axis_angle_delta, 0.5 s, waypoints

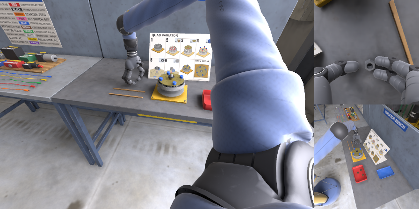R 821 -516 9, 0 0 -100, -11 99 0, 32, tips 0 -28 159, 15 27 160, -15 27 160. Base. Head -43 39. Camera 119 -65 483, 57 -53 -63, -68 -73 0

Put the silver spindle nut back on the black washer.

position: 0.0 0.0 -0.7; rotation: 0.08 -0.51 0.86 1.1; gripper: 3.2; thumb: 0.0 0.1 0.0; index: 0.0 0.0 0.0; middle: 0.0 0.0 0.0
